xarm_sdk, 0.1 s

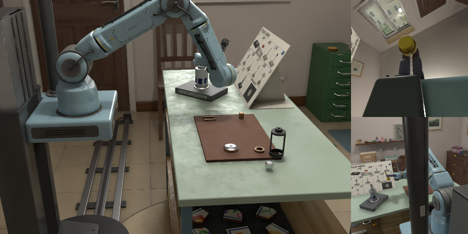R 562 207 221, -15 97 19, -96 -19 19, 6. Base. Camera 328 -1369 612, 6 92 -39, 100 -7 -1
arm.set_servo_cartesian([562.4, 206.9, 221.0, 45.0, 74.5, 145.1])
arm.set_gripper_position(66)
base.move(0.0, 0.0, 0.0)

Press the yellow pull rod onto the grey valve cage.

arm.set_servo_cartesian([540.6, 238.1, 229.9, 9.2, 68.7, 110.0])
arm.set_gripper_position(5)
